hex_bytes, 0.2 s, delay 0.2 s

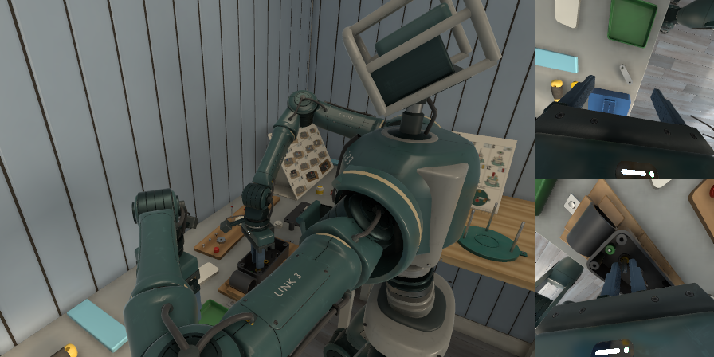R -23 587 691, 1 100 0, -47 1 88, 17. L -174 466 426, 1 100 0, 85 0 -53, 99. Base. Camera 1494, 0 43 90, 100 -1 0

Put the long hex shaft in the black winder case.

7EE855657800800800D1C8008008008008008001AA800800800
